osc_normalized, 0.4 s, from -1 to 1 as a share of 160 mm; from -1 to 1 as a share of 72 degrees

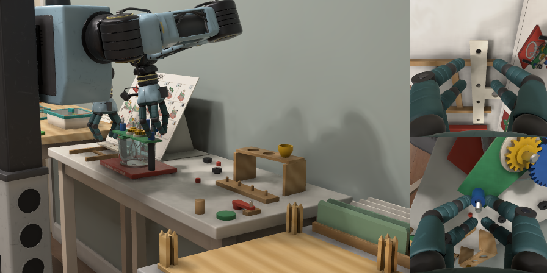R 345 -20 135, 8 -16 -98, 88 47 0, 15, tips 19 -16 131, 19 15 131, -19 11 129, -19 -9 129. L 465 403 53, 0 0 -100, 98 -19 0, 38, tips 18 27 131, 19 -27 131, -19 -27 131, -19 27 131. Base. Camera -755 -1329 430, 69 70 -18, 71 -70 0

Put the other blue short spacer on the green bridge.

[0.000, 0.000, 0.000, 0.000, 0.000, 0.000, 1.00, 0.000, 0.022, -0.006, 0.000, -0.035, -0.014, 0.000, -0.045, -0.012, 0.000, 0.042, -0.013, 0.001, -0.007, -0.106, 0.004, 0.006, 0.000, 0.31, 0.000, 0.000, 0.000, 0.000, 0.000, 0.000, 0.000, 0.000, 0.000, 0.000, 0.000, 0.000, 0.000, 0.000, 0.000]
